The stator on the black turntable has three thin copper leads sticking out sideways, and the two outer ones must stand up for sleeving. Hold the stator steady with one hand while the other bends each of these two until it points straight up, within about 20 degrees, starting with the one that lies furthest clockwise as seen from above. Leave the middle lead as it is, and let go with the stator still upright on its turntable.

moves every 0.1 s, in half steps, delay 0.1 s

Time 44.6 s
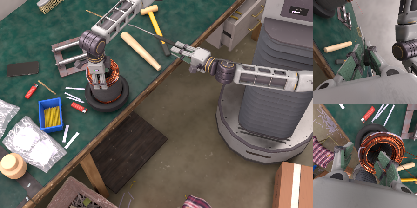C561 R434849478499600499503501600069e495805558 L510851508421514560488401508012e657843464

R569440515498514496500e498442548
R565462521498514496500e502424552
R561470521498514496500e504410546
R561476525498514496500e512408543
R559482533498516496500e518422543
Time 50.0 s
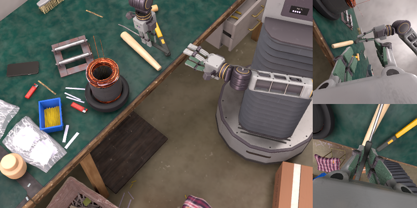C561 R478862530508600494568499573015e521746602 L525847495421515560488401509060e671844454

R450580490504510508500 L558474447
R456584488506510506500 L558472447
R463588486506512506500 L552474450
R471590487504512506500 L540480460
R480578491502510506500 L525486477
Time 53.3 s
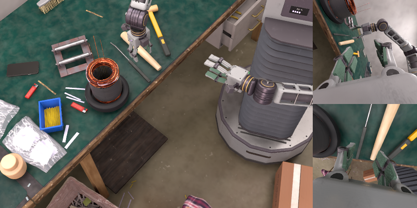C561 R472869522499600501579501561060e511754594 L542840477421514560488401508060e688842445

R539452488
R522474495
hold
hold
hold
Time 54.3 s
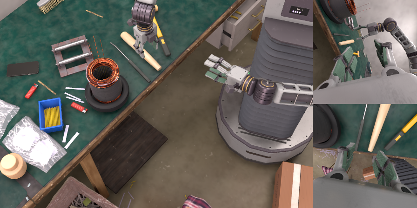C561 R478861520499600501579500562060e516749597 L542840477421515560488401508060e688842445

hold
hold
hold
hold
hold
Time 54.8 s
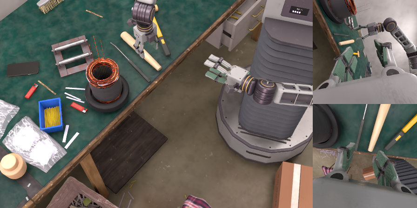C561 R478861520499600501579500562060e516749597 L542840477421515560488401508060e688842445

done
